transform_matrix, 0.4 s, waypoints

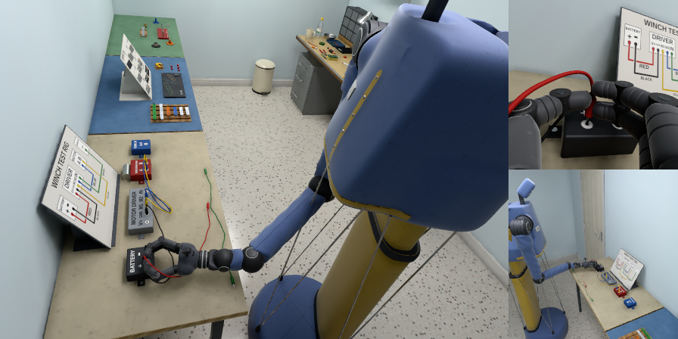R 703 228 81, 99 14 -2, 14 -98 16, 0, tips 0 -14 159, 15 8 161, -15 10 161. Base. Camera 406 807 1017, -1 -77 -64, -99 -9 13
matrix: -0.007 0.142 0.990 0.703 0.161 -0.977 0.141 0.228 0.987 0.161 -0.016 0.081; gripper: 0.000; thumb: 0.000 -0.014 0.159; index: 0.015 0.008 0.161; middle: -0.015 0.010 0.161
base: 0.000 0.000 0.000

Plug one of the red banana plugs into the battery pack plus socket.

matrix: -0.007 0.142 0.990 0.704 0.160 -0.977 0.141 0.228 0.987 0.160 -0.016 0.076; thumb: 0.000 -0.004 0.153; index: 0.015 0.000 0.156; middle: -0.015 0.001 0.156
